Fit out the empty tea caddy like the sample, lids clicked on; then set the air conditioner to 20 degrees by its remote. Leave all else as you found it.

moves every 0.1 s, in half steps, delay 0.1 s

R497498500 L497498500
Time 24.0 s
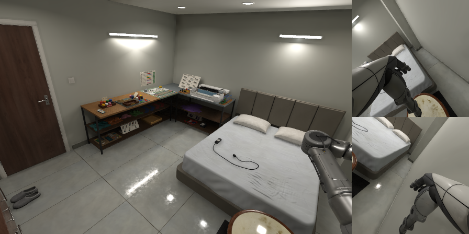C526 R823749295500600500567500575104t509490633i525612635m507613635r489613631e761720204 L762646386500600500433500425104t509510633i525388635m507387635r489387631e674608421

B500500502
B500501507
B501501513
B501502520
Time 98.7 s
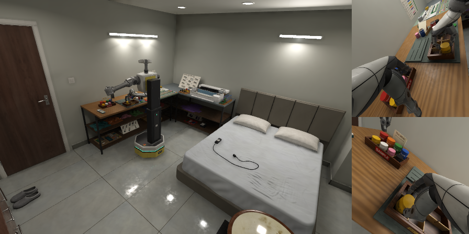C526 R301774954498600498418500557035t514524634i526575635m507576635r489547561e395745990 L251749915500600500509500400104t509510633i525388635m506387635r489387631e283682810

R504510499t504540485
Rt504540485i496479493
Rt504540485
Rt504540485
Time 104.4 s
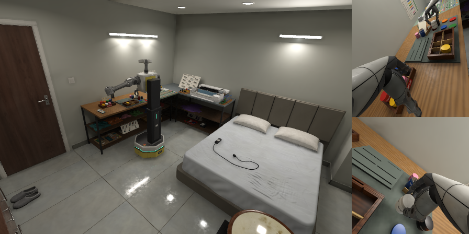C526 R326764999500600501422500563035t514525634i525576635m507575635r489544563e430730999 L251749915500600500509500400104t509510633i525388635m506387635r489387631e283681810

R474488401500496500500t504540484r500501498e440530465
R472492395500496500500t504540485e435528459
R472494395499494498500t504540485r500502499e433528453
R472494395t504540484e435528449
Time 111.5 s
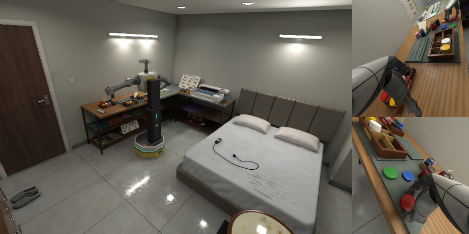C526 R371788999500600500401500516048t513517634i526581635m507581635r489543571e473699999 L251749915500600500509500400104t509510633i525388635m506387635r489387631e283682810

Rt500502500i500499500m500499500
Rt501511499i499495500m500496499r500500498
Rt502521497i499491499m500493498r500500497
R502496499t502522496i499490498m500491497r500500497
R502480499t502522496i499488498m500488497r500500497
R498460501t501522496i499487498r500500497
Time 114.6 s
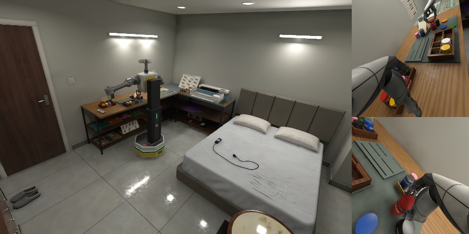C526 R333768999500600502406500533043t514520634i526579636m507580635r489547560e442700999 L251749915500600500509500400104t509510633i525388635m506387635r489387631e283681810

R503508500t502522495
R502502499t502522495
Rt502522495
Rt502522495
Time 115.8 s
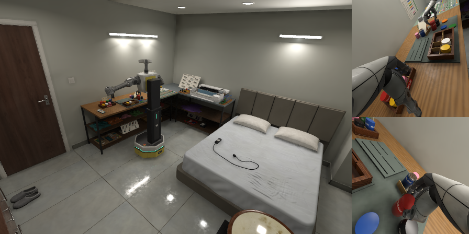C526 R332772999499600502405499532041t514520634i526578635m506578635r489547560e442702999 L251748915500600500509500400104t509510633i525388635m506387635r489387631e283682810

R503524500t505543485e493508498
Rt505543485
Rt505543485
R506516501t505543485
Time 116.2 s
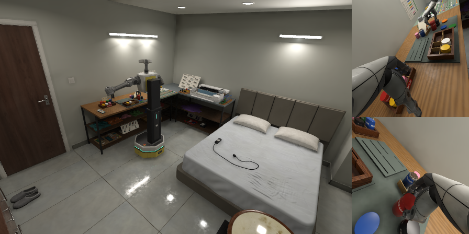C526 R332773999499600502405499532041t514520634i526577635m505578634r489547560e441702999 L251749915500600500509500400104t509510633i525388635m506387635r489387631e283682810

R504500499t505543485
R503482500t505543485
R503458500t505542485m501480493
R502438496501500502500t505542485
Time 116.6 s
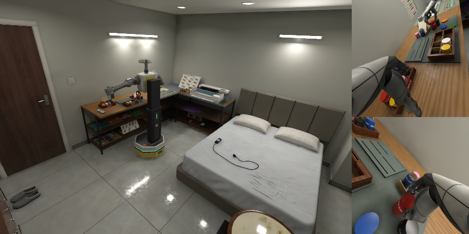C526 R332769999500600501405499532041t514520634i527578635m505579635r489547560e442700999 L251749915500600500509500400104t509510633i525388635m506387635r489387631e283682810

R497434487t505542485
R489442473t505542485
R475460451t505542485
R461478429t505542485e442524497
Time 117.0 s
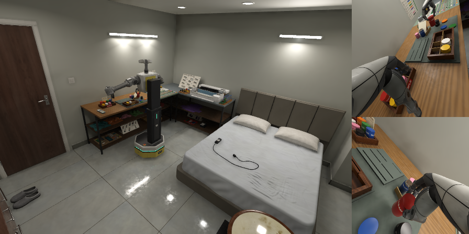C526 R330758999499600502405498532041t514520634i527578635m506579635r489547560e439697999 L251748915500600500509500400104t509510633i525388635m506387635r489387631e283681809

R452488411497500500500t505542485e426538489
R450490402t505542485e418544482
R450492399t505542485
R449490401t505542485
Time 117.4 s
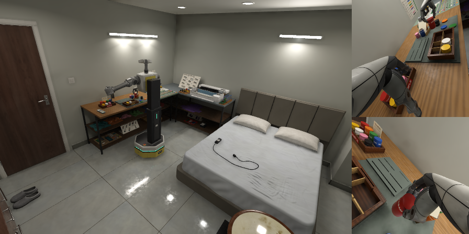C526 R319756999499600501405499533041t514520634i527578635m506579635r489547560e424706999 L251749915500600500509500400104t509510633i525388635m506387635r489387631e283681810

R452490401t505542485
R450490402t505542485e405536462
R451492404499500498500t505542485e404530458
R450490402t505542485e404528450
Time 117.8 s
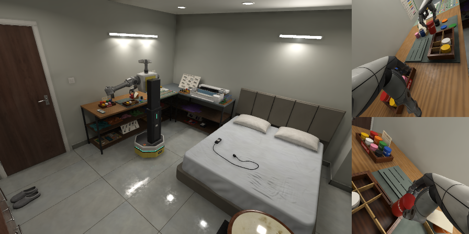C526 R308754998500600501406499533041t514520634i527578635m506579635r489547560e404714999 L251749915500600500509500400104t509510633i525388635m506387635r489387631e283681809

R452490401t505542485e407524445
R451490404t505542485e409520441
R451490404498500501500t505542485e413516436
R454490407t505542485e419512434
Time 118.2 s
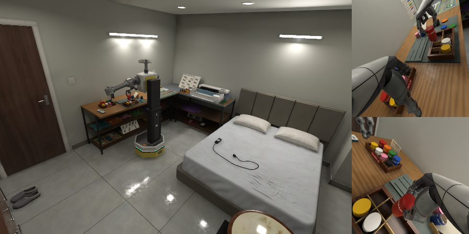C526 R297753977500600500406500533041t514520634i527578635m506579635r489547560e385719999 L251749915500600500509500400104t509510633i525388635m506387635r489387631e283681810

R461494419t505542485e432508441
R471502439t506542485e452506454
R484518467t506542485e478508471
R496532485t506542485e498512484
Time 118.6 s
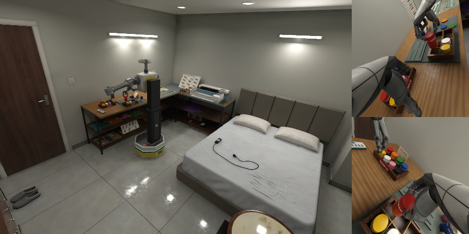C526 R290754964500600500406500533041t514520634i527578635m506579635r489547560e375720999 L251749915500600500509500400104t509510633i525388635m506387635r489387631e283681810

R503526498t506542485m499479492
Rt506542485
Rt506542485
Rt506542485
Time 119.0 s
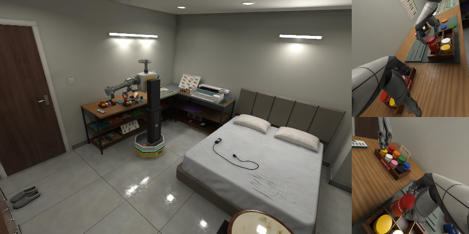C526 R290757964500600500406500533041t514521634i527578635m505578635r489547560e376722999 L251749915500600500509500400104t509510633i525388635m506387635r489387631e283682810

R503500500t506542486
R503502498501500502500t506542486
R505506496505500504500t506542485
R505518496t506542485
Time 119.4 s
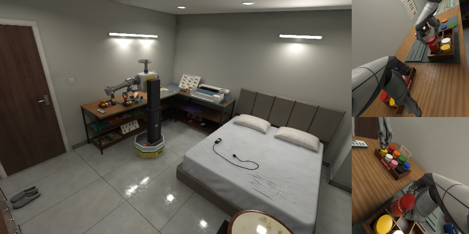C526 R290758963499600501406498533041t514520634i526578635m505578635r489547560e376722999 L251749915500600500509500400104t509510633i525388635m506387635r489387631e283682810

R503532498504500502500t506542485
R503540500t506542485
R503542500t506542485
R503536500t506542486
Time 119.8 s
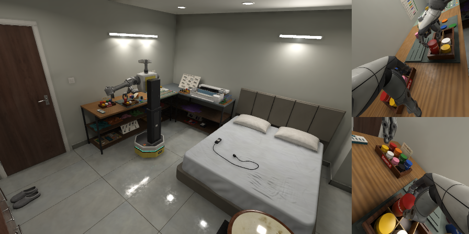C526 R290766963498600503406497533041t514521634i526578635m505578635r489547560e378725999 L251749915500600500509500400104t509510633i525388635m506387635r489387631e283682810

R503526500t506542486e502504496
R503512500t506542486e500498500
Rt506542485e497498500
Rt505542485
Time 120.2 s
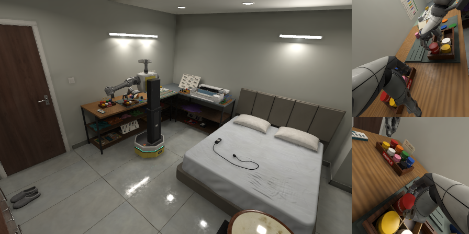C526 R290770963498600503406497533041t514521634i526578635m505578635r489547560e379726999 L251749915500600500509500400104t509510633i525388635m506387635r489387631e283681810

Rt505542486m501479492
R503500500t504532491i498484496m501484494
R503498500t501511498i499495499m500494498
Rt500499500i500501500m499500500
Rm500501500
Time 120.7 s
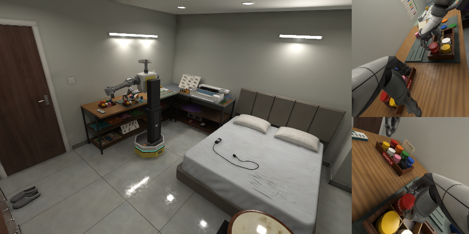C526 R290770963498600503406497533043t513519634i527578635m505579635r489547560e379726999 L251749915500600500509500400104t509510633i525388635m506387635r489387631e283682810

Ri500501500m500501500
Rt500501500i500501500m500501500
Rt500498500i500503500m500503500
Rt499495500i499507500m500507500r500499503
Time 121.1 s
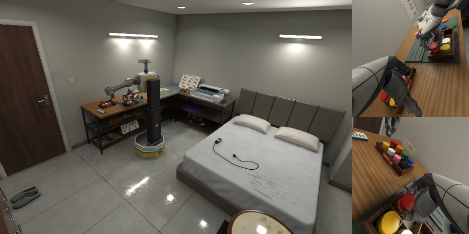C526 R290770963498600503406497533047t513517634i527581635m505581635r489547560e379726999 L251749915500600500509500400104t509510633i525388635m506387635r489387631e283682810

Rt499492499i499509500m501509500r500499506
Rt499494500i499508500m502509500
R503484500m502504500r500499506
R504462502t500500501m501501500r501499505
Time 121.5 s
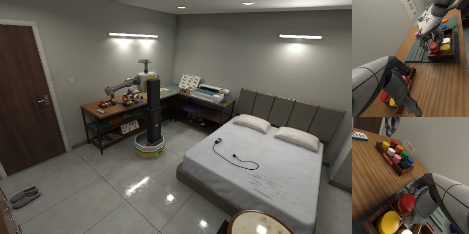C526 R290769963498600503406497533065t512510634i526590636m506591635r489545567e379726999 L251749915500600500509500400104t509510633i525388635m506387635r489387631e283682810

R503452513500496503500t500501500r501498504
R503458533499488506500
R505466562499476508500r500499501e533460573
R507474588497466512500e559448596
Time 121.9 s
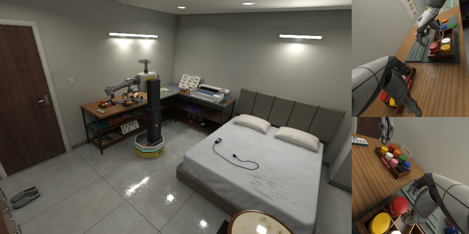C526 R290761970494600503403494524064t512511634i526591636m507591635r490543571e382721999 L251749915500600500509500400104t509510633i525388635m506387635r489387631e283682810

R508478605495460516500e576440603
R509480610495458516500e582434596
R507478611496456518500e577426587
R506478609496458518500e569418576
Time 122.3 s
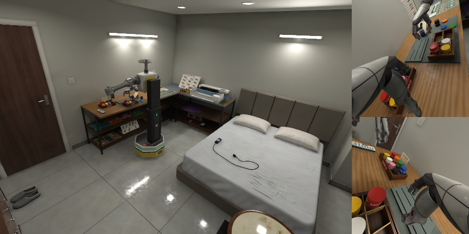C526 R291757991483599497402483495064t512511634i526591635m507591635r489543571e397707999 L251749915500600500509500400104t509510633i525388635m506387635r489387631e283681809

R507478611493458518500
R507478611493456518500
R507480611495456519500
R505480612495458519500
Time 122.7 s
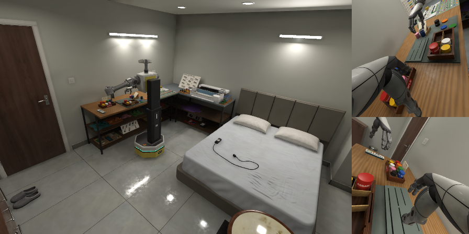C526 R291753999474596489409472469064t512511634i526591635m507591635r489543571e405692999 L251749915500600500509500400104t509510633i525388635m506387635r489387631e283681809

R503478616495460516500e433324521
R501474620496460518500
R505474608497462515500
R505480589499466511500
